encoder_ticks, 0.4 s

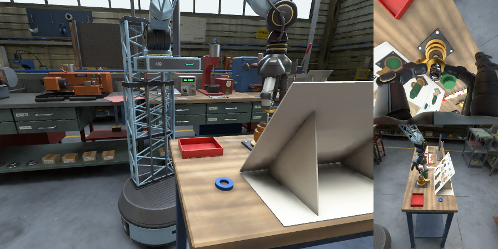R joints 17 50 33 98 -38 43 -77, 751 75 155, 1 0 -100, -38 93 -1, 36, tips 0 -30 159, 30 99 175, 0 29 160, -30 99 175. Torso joints 673. Camera 1103 -518 287, -78 55 -29, 57 82 0
2240,2618,2420,3167,1616,2535,1173,36,0,-30,159,30,99,175,0,29,160,-30,99,175,673

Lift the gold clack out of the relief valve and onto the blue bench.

2197,2591,2401,3154,1661,2548,1296,21,0,-24,156,30,99,175,0,18,156,-30,99,175,673
